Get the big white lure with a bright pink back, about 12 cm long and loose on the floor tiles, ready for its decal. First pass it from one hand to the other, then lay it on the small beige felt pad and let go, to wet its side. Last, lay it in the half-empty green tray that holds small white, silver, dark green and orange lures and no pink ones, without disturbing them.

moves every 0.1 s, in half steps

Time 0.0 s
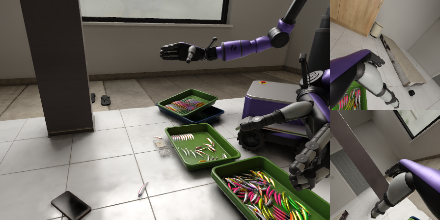C523 R517557619448518417416472547168t526482716i537682718m507683719r478684713l451681680e698527648 L571579376410539479473491596168t526518716i537318718m507317719r478316713l451319680e686482356

R502496499
L500498500
R502496499
R500496500e488510504 Le495510498
R500496500e491518509 Le494514497
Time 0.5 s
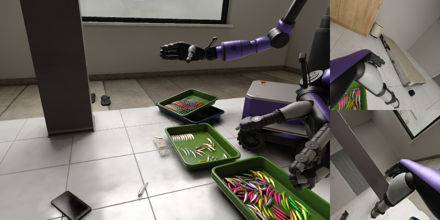C523 R517557618448518417416472547168t526482716i537682718m507683719r478684713l451681680e698527649 L571579376411539479473491596168t526518716i537318718m507317719r478316713l451319680e686482355

Re493522513 L500498500e495514496
Re493524513 Le495516496
R500492500e493528517 Le494516494
Re494532519 Le494518494
Re494534519 Le493520495
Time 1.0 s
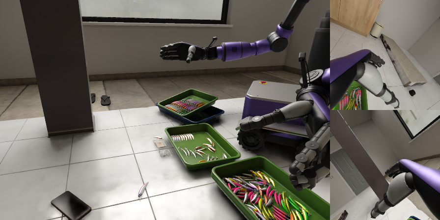C523 R517557618447519417416472547168t526481716i537682718m507683719r478684713l451681680e701534655 L571579376411540479473491596168t526518716i537318718m507317719r478316713l451319680e686484353

Re493534522 Le492520493
Re492534523 Le493520495
Re491534521 Le495520496
Re492534523 Le494520497
Re490534524 Le493520495
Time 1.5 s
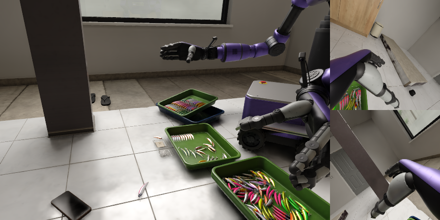C523 R517557618447519417416472547168t526481716i537682718m507683719r478684713l451681680e703543665 L571579376411540479473491596168t526518716i537318718m507317719r478316713l451319680e686486350

Re491534525 Le493520495
Re489532526 Le491520496
Re489532526 Le491518496
Re487530523 L502500499e492518498
R502498499e487526518 Le493518499
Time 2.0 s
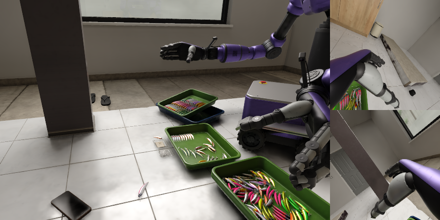C523 R517557619447519417416472547168t526481716i537682718m507683719r478684713l451681680e703549675 L571579376411540479473491596168t526518716i537318718m507317719r478316713l451319680e685488348

R501498502e488522511 Le493516499
R502500499e488518507 Le493516499
Re488516499 L502502499
R502500499
hold
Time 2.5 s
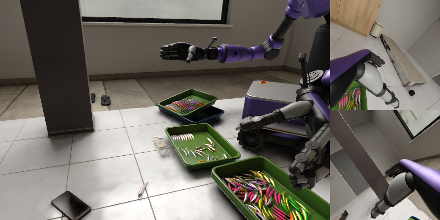C523 R517557619447518417416472547168t526481716i537682718m507683719r478684713l451681680e702552680 L571579376410539479473491596168t526518716i537318718m507317719r478316713l451319680e684489348

hold
hold
hold
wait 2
Li499500500m500509500r500502500
Li495500500m500550492r500531501l501510505
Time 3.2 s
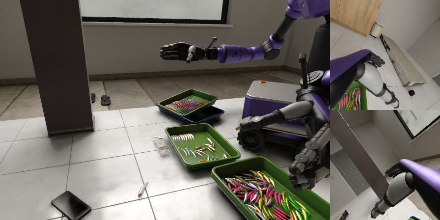C523 R517557618448518417416472547168t526481716i537682718m507683719r478684713l451681680e702552679 L571579376410539479473491596168t526518716i537318718m507319719r478316713l451319680e684489348

Li492500499m502592456r501583481l505554510
Li491500499m503589426r504607430l512603480
Lm502552424r504575411l511599430
Lm502516455r503529428l505554423
Lm501504484l502510448
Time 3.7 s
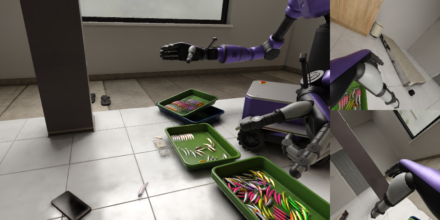C523 R517557618448518417416472547168t526481716i537682718m507683719r478684713l451681680e702552679 L571579376410539479473491596122t526519716i526318717m510423635r482430627l462435624e684489348

Lm501501495r501500491l501499485
Lr500500496l501500496
Lm500500498r500499497l501500497
Ri498500500m500483500r500494501
Ri494500500m500439486r499460498l502478509 Ll501499497
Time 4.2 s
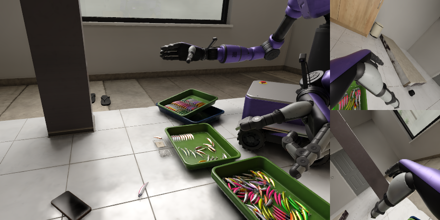C523 R517557618448518417416472547168t526482716i536682718m507680719r478683713l451681680e702552679 L571579376410539479473491596122t526519716i526318717m511424630r483430616l463433607e684489348

Ri491500499m502405447r502401464l508426505 Ll501499498
Ri492500499m504417421r504397421l513392465
Rm503457435r504435414l510415421 Ll500499498
R500496500r502482446l505464423
Rm501497488r501499483l501497462
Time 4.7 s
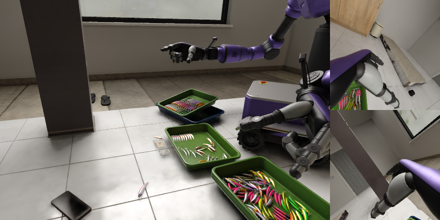C523 R517557619448518417416472547122t526481716i527682717m510577639r482569626l463566617e702552680 L571579376410539479473491596122t526519716i526318717m511424630r483429615l463432604e684489348

Rm501499492r501500496l500503490
Rr501500496l501500497
hold
Rr500500496l500500497
Rr500500497
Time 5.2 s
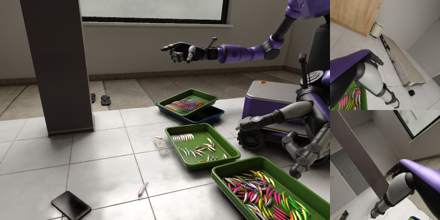C523 R517557619448518417416472547121t526481716i527682717m511576631r483569620l463568606e702552680 L571579376410539479473491596122t526519716i526318717m511424630r483429615l462432604e684489348

Rr500501497
Rr500501498
hold
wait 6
R501500497503502501500t500507502i500485502e493508495 L497502499501504502500t500493501i500514502
R500502496504504503500t500512501i500481502e495510491 L491506500500508504500t500488501i500519502
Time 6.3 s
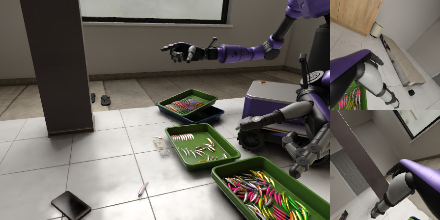C523 R517557619447518417416472547121t526481716i527682717m511576631r483570616l463568604e702552680 L571579376410539479473491596122t526519716i526318717m511424630r483429615l462432604e684488347

R501504493505506504500t500511501i500483501e497512486 L484508504500514504500t500487501i500516501
R498498492506506503500t500511500i500488500 L479510507498518505500t500487500i500512500
R495504487508508502500t500511500i500488500 L469516510498522505500t500487500i500512500
R492506486510510506500t500512500i500487500 L457520514498526505500t500487500i500513500
R489508483512512505500t500512500i500487500 L444522519497532504500t500487500i500512500e433494472
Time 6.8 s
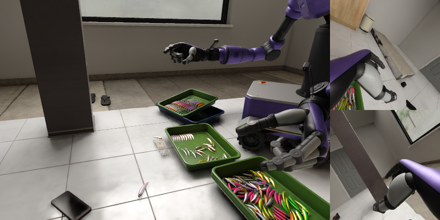C523 R515559616441522423421465550085t527502718i527652719m511576631r483570616l463568604e703555677 L562583379405532496493491599083t527495717i526347719m511424630r483429615l462432604e677487343

R484506483512514505500t500511500i500488500 L436524525496534502500t500487500i500512500e422494469
R477504478514514506500t500511500i500488500 L427524530496536500500t500488500i500512500e417496472
R472514474520514503500t500511500i500488500 L427526532493536499500t500489500i500512500e408496472
R461506473520516503500t500511500i500488496 L423522534492536498500t500489500i500512497
R455504472521516500500t500511500i500488489e442492502 L424524536491536496500t500490500i500512490
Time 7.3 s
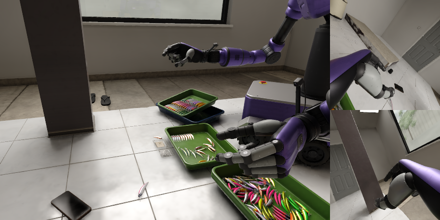C523 R509562613431530434429454554061t527518718i527634719m511576631r483570616l463568604e699558669 L545589389407529523523497597058t527479718i526364719m511424630r483429615l462432604e656486337

R451512467521514498500t500511500i502488481e425478524 L427524537490536494500t500490500i501512484
R445510468522514495500t500510499i502490483e414472526 L428524539489536492500t500490494i502511482
R439510467523512492500t500510493i502490490e405466521 L431522537486534491500t500490489i502510489
R438514465524510490500t500511487i500496497e398460518 L435522535486534491500t501491484i502509495
R437516463525508487500t501511483i500495500 L439520535486534491500t501493485i500502499
